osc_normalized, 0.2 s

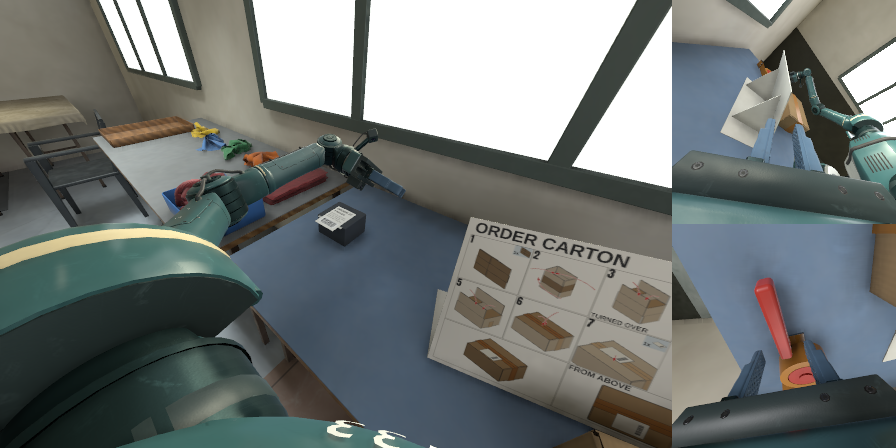R 538 -544 79, 37 6 -93, -18 98 0, 55. L 528 281 266, 2 -98 -19, -80 -14 58, 25. Base. Head 43 37. Camera 93 59 528, 58 54 -60, 68 -73 0

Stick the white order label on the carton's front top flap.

[-0.024, -0.005, 0.067, 0.000, 0.000, 0.000, 0.00, -0.040, 0.205, -0.088, -0.204, 0.225, 0.265, 0.54, 0.000, 0.000, 0.000, 0.000, 0.000]
